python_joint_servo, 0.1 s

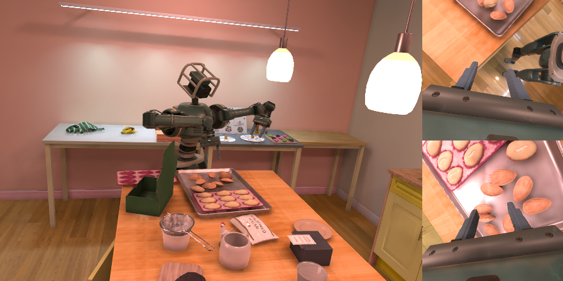R joints 119 60 -107 123 -91 80 113, 437 -233 152, 33 0 -94, -72 -64 -26, 57. L joints 110 64 -90 108 -53 80 -43, 413 190 228, 0 -55 -84, -100 0 0, 58. Torso joints 486. Base. Camera 1529 -1466 730, -65 71 -28, 72 69 8
right.servo_j([2.069, 1.041, -1.871, 2.150, -1.595, 1.392, 1.976])
right.gripper.move(0.057)
left.servo_j([1.914, 1.111, -1.564, 1.879, -0.927, 1.398, -0.756])
left.gripper.move(0.058)
torso.move(0.486)
base.move(0.000, 0.000, 0.000)

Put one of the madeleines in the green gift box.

right.servo_j([2.034, 1.009, -1.869, 2.131, -1.531, 1.388, 2.000])
left.servo_j([1.912, 1.108, -1.565, 1.873, -0.928, 1.399, -0.760])
base.move(0.000, 0.000, 0.001)
